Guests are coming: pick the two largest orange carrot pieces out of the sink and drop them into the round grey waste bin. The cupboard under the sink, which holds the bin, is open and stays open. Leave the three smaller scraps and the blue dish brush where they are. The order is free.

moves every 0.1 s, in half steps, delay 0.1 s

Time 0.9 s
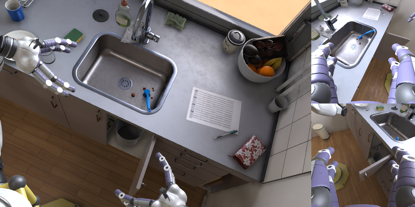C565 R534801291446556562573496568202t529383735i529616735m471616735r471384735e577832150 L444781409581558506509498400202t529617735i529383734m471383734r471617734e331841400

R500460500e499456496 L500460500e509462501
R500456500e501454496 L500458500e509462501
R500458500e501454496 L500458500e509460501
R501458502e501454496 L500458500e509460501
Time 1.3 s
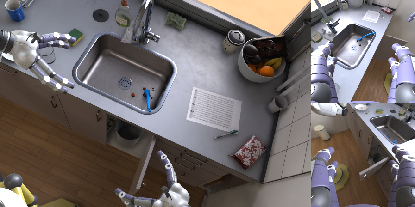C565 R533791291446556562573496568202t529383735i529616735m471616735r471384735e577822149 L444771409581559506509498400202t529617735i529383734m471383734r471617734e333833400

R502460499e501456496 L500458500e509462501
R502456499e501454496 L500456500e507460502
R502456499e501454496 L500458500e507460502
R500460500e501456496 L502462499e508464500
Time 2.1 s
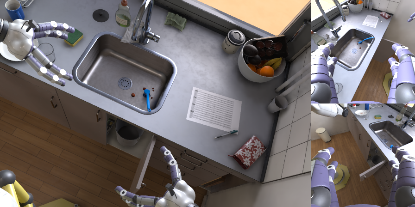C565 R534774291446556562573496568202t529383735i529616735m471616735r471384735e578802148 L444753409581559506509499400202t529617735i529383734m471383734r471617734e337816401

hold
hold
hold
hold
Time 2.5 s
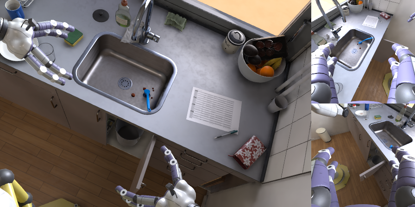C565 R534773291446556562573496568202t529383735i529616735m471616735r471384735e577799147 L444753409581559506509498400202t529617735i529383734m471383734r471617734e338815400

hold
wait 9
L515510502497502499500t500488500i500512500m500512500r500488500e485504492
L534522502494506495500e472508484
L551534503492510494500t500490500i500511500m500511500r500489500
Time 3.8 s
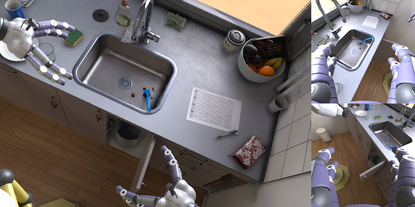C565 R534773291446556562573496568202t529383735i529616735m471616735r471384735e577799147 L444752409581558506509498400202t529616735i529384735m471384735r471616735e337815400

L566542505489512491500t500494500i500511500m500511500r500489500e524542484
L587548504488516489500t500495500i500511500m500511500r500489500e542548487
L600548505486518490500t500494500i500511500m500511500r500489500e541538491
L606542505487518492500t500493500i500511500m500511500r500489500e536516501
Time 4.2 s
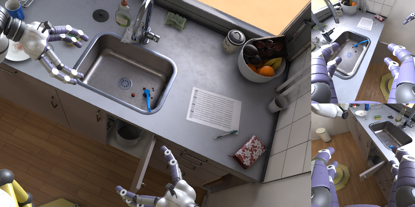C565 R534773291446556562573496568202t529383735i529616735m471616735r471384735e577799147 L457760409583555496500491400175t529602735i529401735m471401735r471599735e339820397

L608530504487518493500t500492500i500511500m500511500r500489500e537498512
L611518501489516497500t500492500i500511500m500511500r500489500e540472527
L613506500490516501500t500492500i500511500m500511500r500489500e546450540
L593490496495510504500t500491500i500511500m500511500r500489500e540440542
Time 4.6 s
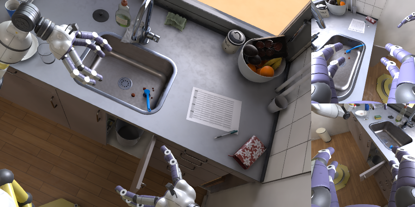C565 R534773292446556562573496568202t529383735i529616735m471616735r471384735e577799147 L482768409582552476483480403149t529591735i529416735m471416735r471584735e347818401

L572480495497504505500t500491500i500512500m500512500r500488500e535440537
L556474491499502504500t500491500i500512500m500512500r500488500e535446531
L549474489500500506500t500491500i500512500m500512500r500488500
L544472486500496508500t500490500i500512500m500512500r500488500
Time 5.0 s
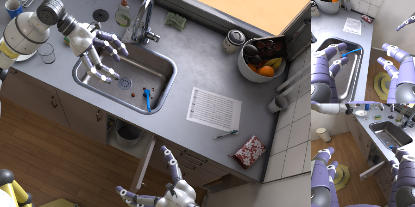C565 R534773291446556562573496568202t529383735i529616735m471616735r471384735e577799147 L497766408577555468478476405127t529581735i529429735m471429735r471571735e355803411

L536470482500494508500t500490500i500512500m500512500r500488500
L534470481503494510500t500490500i500512500m500512500r500488500
R500500500 L539478484504494511500t500489500i500512495m500512495r500488495e565474513
L545484484504492513500t500488500i500512487m500512487r500488487e588488508
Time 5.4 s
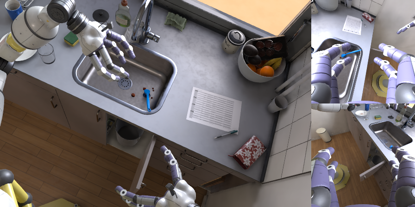C565 R534773291446556562573496568202t529383735i529616735m471616735r471384735e578799147 L506760405572562470482475405096t529567735i529445735m471445735r471555735e364791416

L547488483505490515500t500488500i500513479m500513479r500487479e604494503
L553494483507486517500t500488496i500512482m500512482r500489482e605486501
L571508486513482521500t500487487i500509489m500509489r500491489e609470500
L583526491518480524500t500489484i500503496m500503496r500497496e596456499
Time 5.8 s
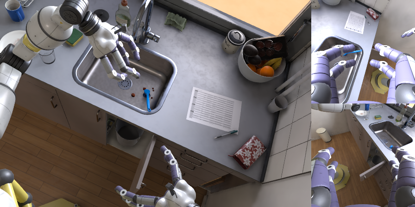C565 R534773291446556562573496568202t529383735i529616735m471616735r471384735e577799147 L516757402567571477492476403063t529551734i529463714m471463714r471537714e385788417

L584550499520480523500t500488481i500502499m500502499r500497499e567456500
L571572513522482518500t500490488e547470498
L554588527521484512500t500493499i500505498m500505498r500495498
L542598533519488507500t500507508i500501500m500501500r500499500
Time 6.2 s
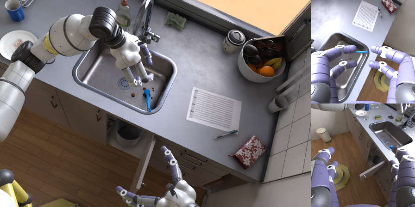C565 R534773291446556562573496568202t529383735i529616735m471616735r471384735e577799147 L532768403554584496509490401041t529534713i529467711m471467711r471532711e402779417

L529604539516492503500t500501500
L516604543515496500500t500497494
L506608546511498496500
L499610544509500495500r500501500
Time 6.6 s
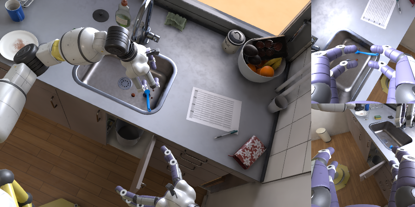C565 R534773291446556562573496568202t529383735i529616735m471616735r471384735e578799147 L539789411550586509515502401040t529534714i529469710m471469710r471531710e402784416

L494608542506502494500e434546497
L488610537505506494500
L485612534502506493500
L482614531500506492500
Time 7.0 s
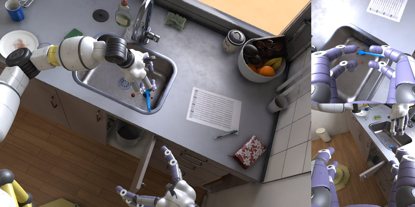C565 R534773291446556563574496568202t529383735i529616735m471616735r471384735e577799147 L539809419551585512514506401037t529532711i529469710m471469710r471532711e390793415

L482614522497508490500
L482614516497508490500
L482618510495508491500
L486608502495508491500
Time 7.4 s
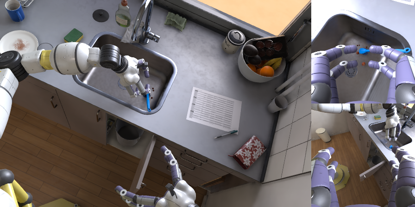C565 R534773291446556563574496568202t529383735i529616735m471616735r471384735e577799147 L537832424556583509509505401037t529532711i529469710m471469710r471532711e376800414

L491594499496508493500
L494576495496506495500e475526487
L496558495499504496500e482522489
L497540497e487516492
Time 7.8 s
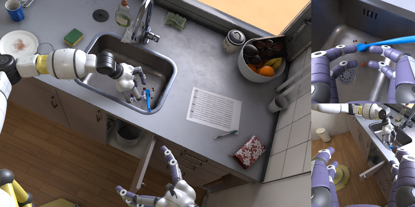C565 R534773291446556562574496568202t529383735i529616735m471616735r471384735e577799147 L535855424560580502503500400037t529532711i529469710m471469710r471532711e368805411

L497518499499500498500
hold
hold
hold
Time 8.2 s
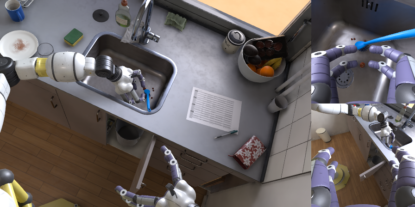C565 R534773291446556562573496568202t529383735i529616735m471616735r471384735e577799147 L535860423562579501502500400037t529532711i529469710m471469710r471532711e366807410

hold
L498504501
L496508501
L494510502
L494510502
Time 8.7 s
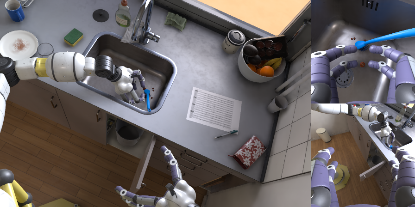C565 R534773291446556562573496568202t529383735i529616735m471616735r471384735e577799147 L534861424562579501502500400037t529532711i529469710m471469710r471532711e366807410

L496510501
L496510501
L496510501
L498508501
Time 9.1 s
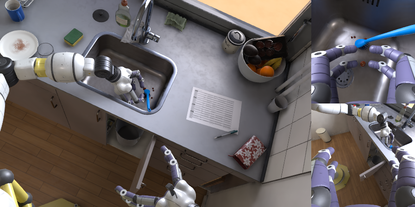C565 R534773291446556562573496568202t529383735i529616735m471616735r471384735e577799147 L533863424562579501502500400037t529532711i529469710m471469710r471532711e365807410

L500508500
L500510500
L500512500
L500512500
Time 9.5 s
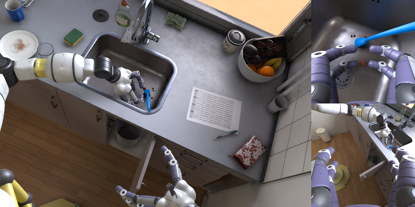C565 R534773291446556562573496568202t529383735i529616735m471616735r471384735e577799147 L533865424562579501502500400037t529532711i529469710m471469710r471532711e364808410

L500510500
L499510498
L499512498
L500512500
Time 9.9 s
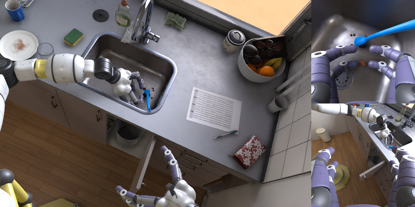C565 R534773291446556562573496568202t529383735i529616735m471616735r471384735e577799147 L533867424562579501502500400037t529532711i529469710m471469710r471532711e364809409

L500512500
L500500500
Lm500499501
hold
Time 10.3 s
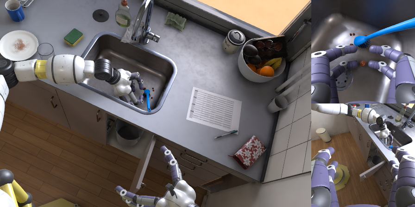C565 R534773291446556562573496568202t529383735i529616735m471616735r471384735e577799147 L533868424561579501502500400037t529532711i529469710m471469710r471532710e364809409

hold
hold
hold
Lt500492500i500508500m500508500r500492500
Lt500488500i500512500m500512500r500488500
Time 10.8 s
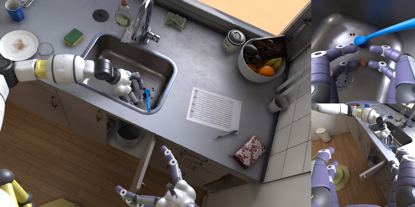C565 R534773291446556562573496568202t529383735i529616735m471616735r471384735e577799147 L533868424561579501502500400037t529531711i529469710m471469711r471532710e364809409

L498500501501500497500t500489500i500512500m500512500r500488500
Lt500492500i500505500m500505500r500495500
L500500500501500496500t500499500i500505500m500500499r500501500
L502500499t500499500m500500499r500501500
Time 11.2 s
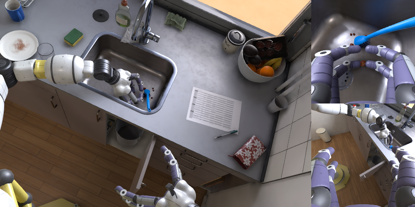C565 R534772291446556562573496568202t529383735i529616735m471616735r471384735e577799147 L533868424562578502502501400012t529518711i529481711m471479711r471522711e363809409

L500500500t500503500i500501500m500501500r500499500
L500500500499500498500t500500499i500501499m500504499r500496499
L500496500t500498498i500503497m500507497r500493497
L500490500t500496497i500505496m500508496r500492496
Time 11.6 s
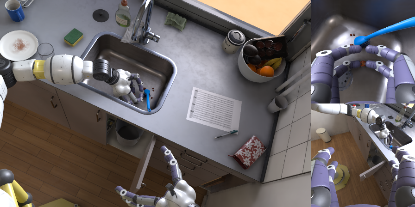C565 R534773291446556562573496568202t529383735i529616735m471616735r471384735e577799147 L533868424564577501502500400010t529519710i529483710m471479711r471521711e362809409

L500480500i500504498
L500470500t500498499i500503499m500507497r500493497
L500460500t500499500
L500452500m500507497r500493497
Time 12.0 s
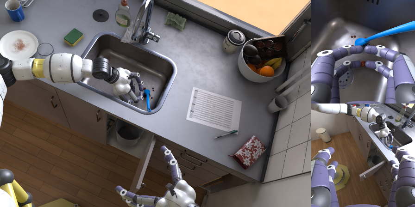C565 R534773291446556562573496568202t529383735i529616735m471616735r471384735e577799147 L533863424564577502502500400002t529515708i529488707m471480710r471520710e362808410

L500452500
L501454502
L500472500
hold
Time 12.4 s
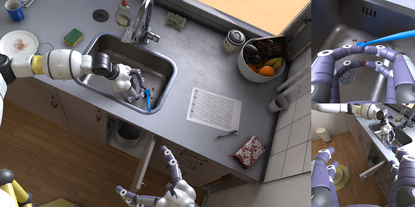C565 R534773291446556562573496568202t529383735i529616735m471616735r471384735e577799147 L533853424564577502502501400001t529515708i529488707m471481710r471520710e362804411

hold
hold
hold
hold
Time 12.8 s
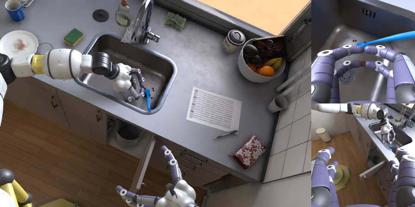C565 R534773291446556562573496568202t529383735i529616735m471616735r471384735e577799147 L533853424564577501502500400001t529515708i529488707m471481710r471520710e363804411

hold
hold
hold
hold
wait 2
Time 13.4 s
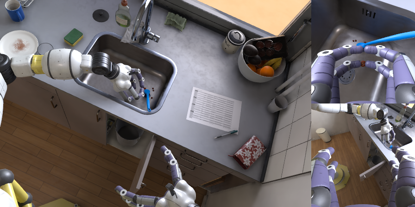C565 R534773291446556562573496568202t529383735i529616735m471616735r471384735e577799147 L533853424564577501502500400001t529515708i529488707m471481710r471520710e363804411

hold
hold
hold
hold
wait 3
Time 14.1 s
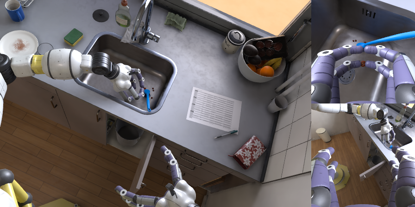C565 R534773291446556562573496568202t529383735i529616735m471616735r471384735e577799147 L533853424564577501502500400001t529515708i529488707m471481710r471520710e363804411

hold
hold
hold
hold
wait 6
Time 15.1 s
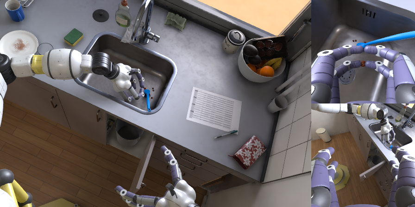C565 R534773291446556562573496568202t529383735i529616735m471616735r471384735e577799147 L533853424564577501502500400001t529515708i529488707m471481710r471520710e363804411

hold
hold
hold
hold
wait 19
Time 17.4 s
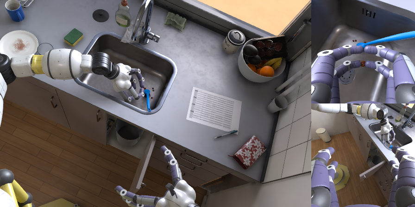C565 R534773291446556562573496568202t529383735i529616735m471616735r471384735e577799147 L533853424564577501502500400001t529515708i529488707m471481710r471520710e363804411

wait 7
L491484505501502502500
L480468510500502506500
L464450518501504510500
L450442520502506514500
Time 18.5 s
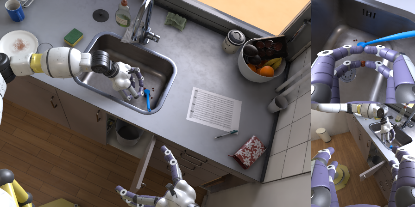C565 R534773291446556562574496568202t529383735i529616735m471616735r471384735e577799147 L531851425563578501501501400001t529515708i529488707m471481710r471520710e362801412

L431438526501506516500
L416440526499506517500
L405444525497506516500
L400450523497506516500
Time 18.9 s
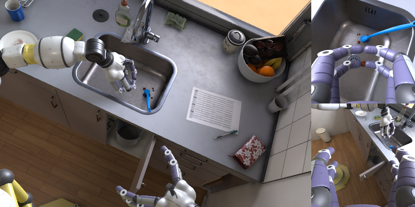C565 R534773291446556562573496568202t529383735i529616735m471616735r471384735e577799147 L517838429555584500497502400001t529515708i529488707m471481710r471520710e356790415

L397454517496508514500
L396458509496508514500
L394458504493508513500
L394458497491510511500
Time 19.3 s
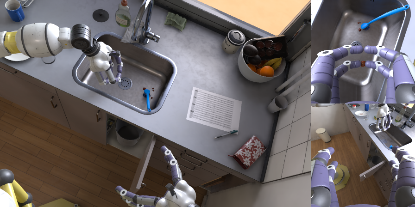C565 R534773291446556563574496568202t529383735i529616735m471616735r471384735e577799147 L498829432548588497493500400001t529515708i529488707m471481710r471520710e341774415

L403462486490510507500
L412464479489510504500
L420468472484508497500e429386461
L429474474482502489500e426402452
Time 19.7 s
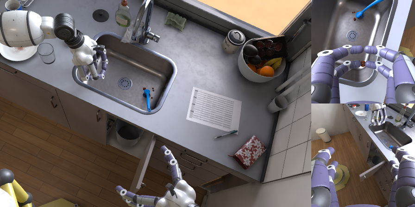C565 R534773291446556563574496568202t529383735i529616735m471616735r471384735e577799147 L475821429543590489486494401001t529515708i529488707m471481710r471520710e324749410

L438480482481494481500e421408441
L447482491484486476500e424416436
L456484501489480472500e422432432
L465482509493476471500
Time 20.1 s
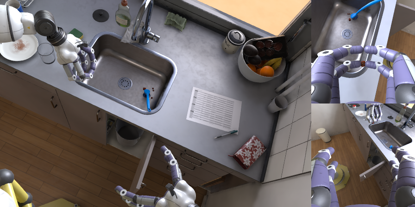C565 R534773291446556563574496568202t529383735i529616735m471616735r471384735e577799147 L463816425554582481489485402001t529515708i529488707m471481710r471520710e308729398

L469480509497472471500
L473476506499470471500
L480470496502470472500
L487468492504472472500
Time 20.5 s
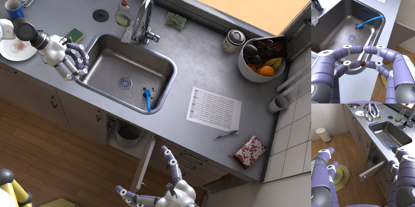C565 R534773291446556563574496568202t529383735i529616735m471616735r471384735e577799147 L457811426573568492504483401001t529515708i529488707m471481710r471520710e294721384

L498466486504474472500
L507464483505476469500
L521464479507478469500
L533466479509480468500
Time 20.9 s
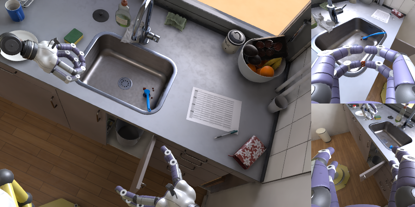C565 R534773291446556562574496568202t529383735i529616735m471616735r471384735e577799147 L457804425584554507519484403001t529515708i529488707m471481710r471520710e283719373

L552468478511482467500
L569474481512484465500
L582484481513488467500
L595494477515490468500e563584589
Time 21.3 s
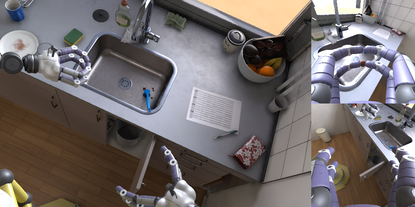C565 R534772291446556562573496568202t529383735i529616735m471616735r471384735e577799147 L467795421592530525530485406001t529515708i529488707m471481710r471520710e284724376

L601502469516492470500e585590599
L599510463515494474500e595590596
L596518451516496476500
L588526441514498479500
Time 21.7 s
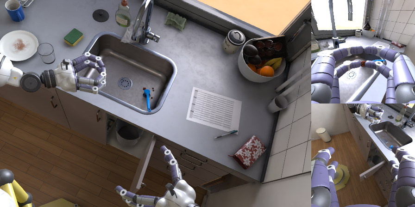C565 R534773291446556562573496568202t529383735i529616735m471616735r471384735e577799147 L488794416594507533533489406001t529515708i529488707m471481710r471520710e300741395

L579530429515498481500
L570532415514498483500
L559534408512498486500
L546532398512500486500
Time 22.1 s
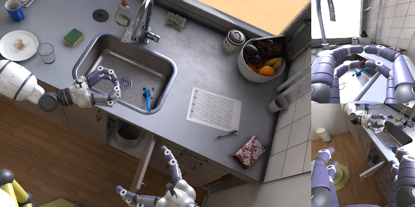C565 R534773291446556562573496568202t529383735i529616735m471616735r471384735e577799147 L504798402593490534534494406001t529515708i529488707m471481710r471520710e324760410

L534532393510500486500
L521532391508500487500
L510532390507500487500e590588506
L500536391507500489500e583586497
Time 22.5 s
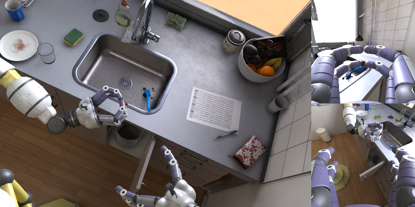C565 R534773291446556562573496568202t529383735i529616735m471616735r471384735e577799147 L512805380592479534535499406001t529515708i529488707m471481710r471520710e346779415

L494542393505500490500e580592488
L488554401501498491500e574600477
L488568416500496492500e570602470
L493588437497492497500
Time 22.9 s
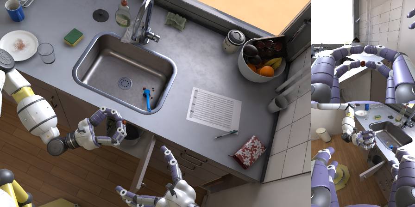C565 R534773291446556562573496568202t529383735i529616735m471616735r471384735e577799147 L511812360590472534536500407001t529515708i529488707m471481710r471520710e363799413

L500604458496490499500
L507608481495492504500
L511614496494492506500e532558467
L517612507494490508500e531548472
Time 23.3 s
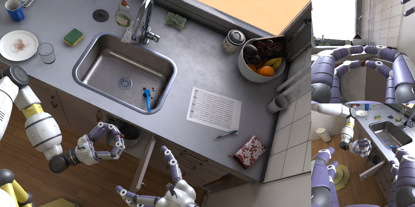C565 R534773291446556562573496568202t529383735i529616735m471616735r471384735e577799147 L510833348586471541542496409001t529515708i529488707m471481710r471520710e374819405

L519610515495490510500e527544471
L521606521495490510500e521540473
L521608527493490513500e519536473
L525606532493490513500e518532476
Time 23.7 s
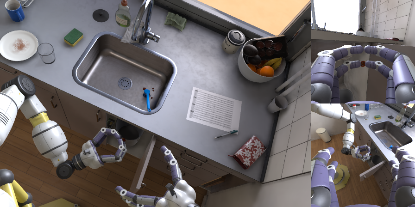C565 R534773291446556562573496568202t529383735i529616735m471616735r471384735e577799147 L513854350585475547548496412001t529515708i529488707m471481710r471520710e380829398

L523604535493490513500e518528478
L525602540493490513500e520528477
L528600544494490514500e520526477
L529596546494490514500e519524480
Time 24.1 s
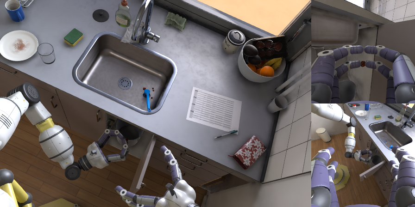C565 R534773291446556562573496568202t529383735i529616735m471616735r471384735e577799147 L518879359582481555555496417001t529515708i529488707m471481710r471520710e385837392

L528594550492488513500e521522479
L531596553492488513500e524522476
L532592555492488513500e524520478
L530590556492488513500e523518478
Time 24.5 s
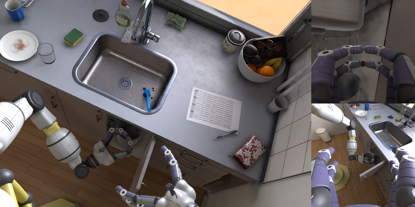C565 R534773291446556562573496568202t529383735i529616735m471616735r471384735e577799147 L525900369578488561562497421001t529515708i529488707m471481710r471520710e390843386

L529590560492488513500e524518478
L528588563492490513500
L528588563490490516500
L526586563490488514500
